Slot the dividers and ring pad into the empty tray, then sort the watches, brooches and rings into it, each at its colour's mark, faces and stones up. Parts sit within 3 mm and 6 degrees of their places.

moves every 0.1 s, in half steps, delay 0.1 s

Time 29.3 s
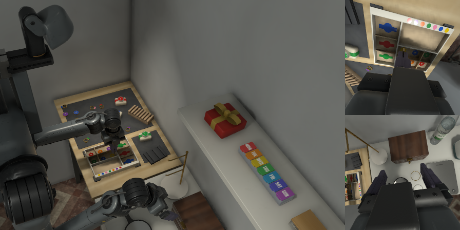C546 R522775403552581528547500412094e423784366 L459830499501600500412501452002e374784468

L482514499
hold
hold
L500500500503500500500
L500504500505500504500
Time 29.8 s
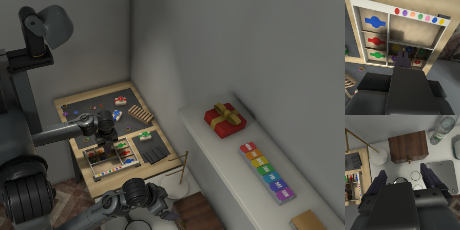C546 R522775403552581528547500412094e423783366 L453832499500600499411500454002e369784467

L500510500508500504500
L501510502511500504500
L498512501508500504500
L498512501
L500510500
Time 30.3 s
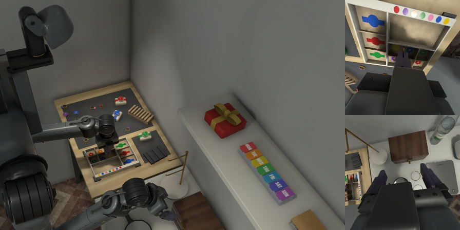C546 R522775403552581528547500412094e423783366 L453835499497600507411500454002e367784474

L502506496
L502504496
L502502496
L503502498496500498500
L502504499492500496500
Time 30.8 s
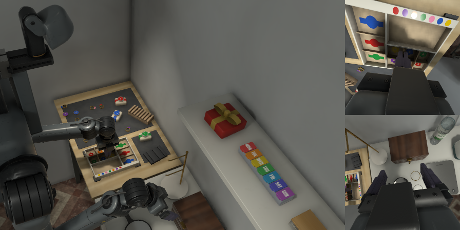C546 R522775403552581528547500412094e423783366 L454836498496600507411500454002e367784474

L500506500492500496500
L498508501492500496500
L498510501
L498510501499500498500
L500510503
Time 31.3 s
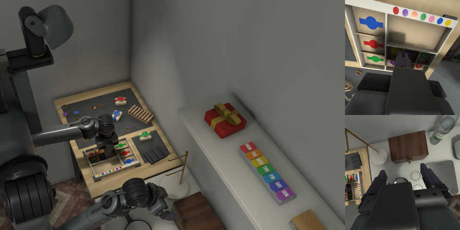C546 R522775403552581528547500412094e423783366 L454839498500600500411500454002e368784468

L498512501
L498512501
L500508500
hold
hold
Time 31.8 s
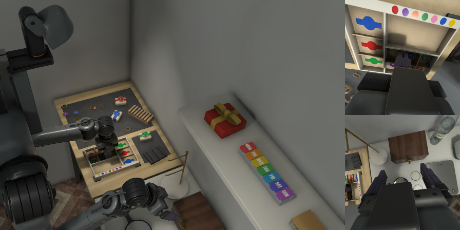C546 R522775403552581528547500412094e423783366 L453841499500600500411500454002e368784468

L500500500
hold
hold
hold
L500500500500500500514
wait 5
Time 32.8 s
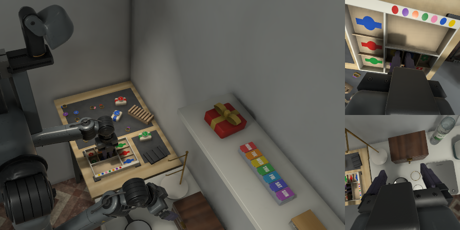C546 R522775403552581528547500412094e423783366 L453841498500600500411500454016e368784468

L500496500
L501486502
L502474506
L505466514500496500500
L514466529500492500540
L528472554500486500540
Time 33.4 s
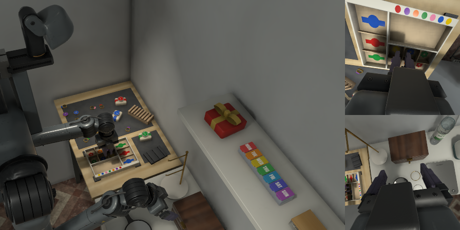C546 R522775403552581528547500412094e423783366 L454836500500600500412500453016e369784468

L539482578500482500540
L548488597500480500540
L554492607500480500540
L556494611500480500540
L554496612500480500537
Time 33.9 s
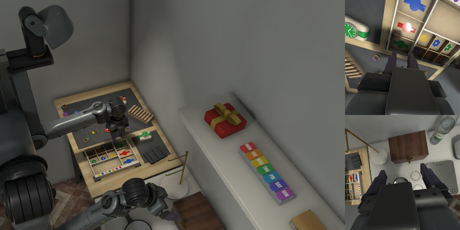C546 R522775403552581527547500412094e423783365 L465831522500600500421500439039e387782477

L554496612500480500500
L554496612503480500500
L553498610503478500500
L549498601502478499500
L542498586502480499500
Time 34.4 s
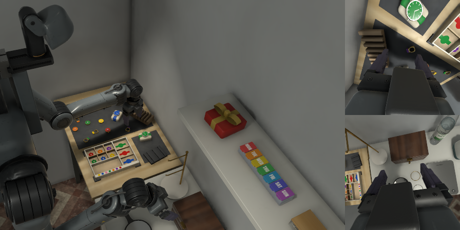C546 R522775403552581527547500412094e423783365 L480830552499600499434499425076e408770498

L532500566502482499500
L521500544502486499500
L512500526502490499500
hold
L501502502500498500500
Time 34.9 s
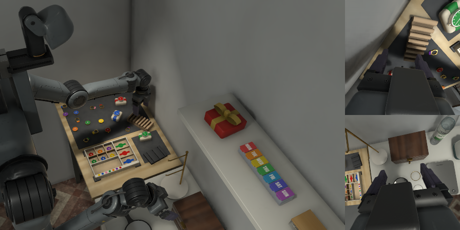C546 R522775403552581528547500412094e423783365 L488830568500600500446500416076e421754511

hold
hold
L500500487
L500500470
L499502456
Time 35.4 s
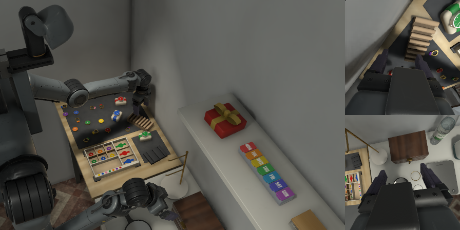C546 R522775403552581528547500412094e423783366 L488830568500600500447500415076e421754511

L501500452
L502500456
L502500466
L501500482
hold
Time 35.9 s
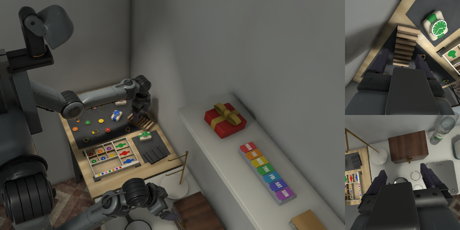C546 R522775403552581527547500412094e423783366 L489830556500600500447500415076e416763503

hold
L500514500
L500528500500502500500
L500532500
L500528500
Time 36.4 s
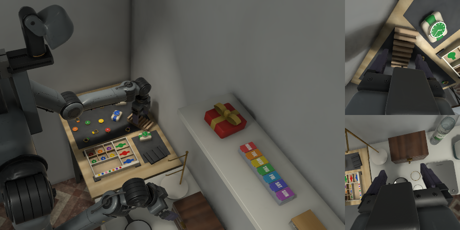C546 R522775403552581528547500412094e423783366 L489833555500600500446500416076e417763503

L500522500
L500516500500500500469
hold
hold
hold
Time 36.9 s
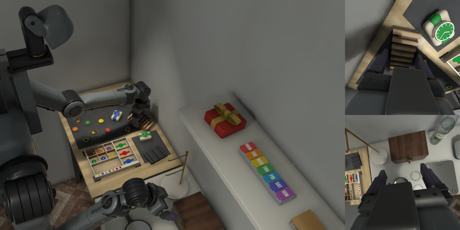C546 R522775403552581528547500412094e423783366 L489838555500600500446500416076e418761503

hold
hold
hold
hold
L500498500
L500490500
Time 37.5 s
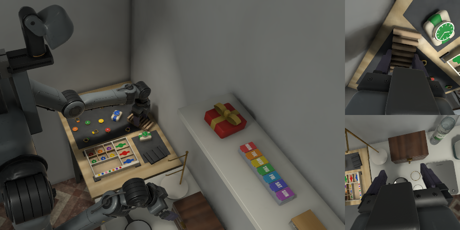C546 R522775403552581528547500412094e423783366 L489838555500600500446500416058e418761503

L500478500
L496464495501506502500
L492456486505516504500
L482458466506534505500
L471466444508552507500
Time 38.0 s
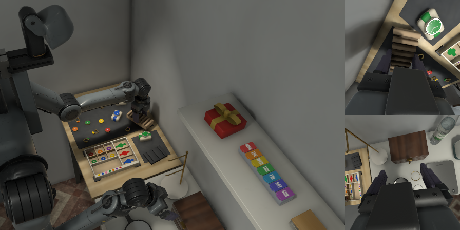C546 R522775403552581528547500412094e423783366 L487830553499600503439501421058e415764501

L462476423507566510500
L455484407506574511500
L449488396503578510500
L448492391500578510500e434538442
L448498389496578511500e437530440
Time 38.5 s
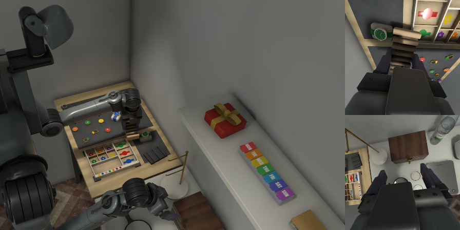C546 R522775403552581528547500412094e423783366 L476824530495599511403498475058e398777490

L447502387494578509500e442524433
L448504389493578508500e446518428
L451506392489578506500e449512426
L457508400488578504500e453508425
L461512409488576501500
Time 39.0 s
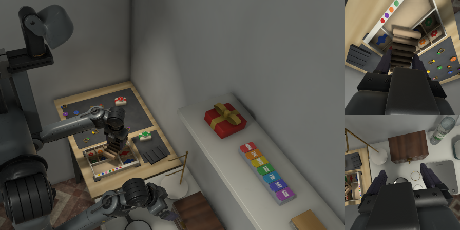C546 R522775403552581528547500412094e423783366 L462824500496600508412493547058e381783472

L467514427490568500500
L476514445490558500500
L486516465492544499500
L494518482493532498500
L497512492
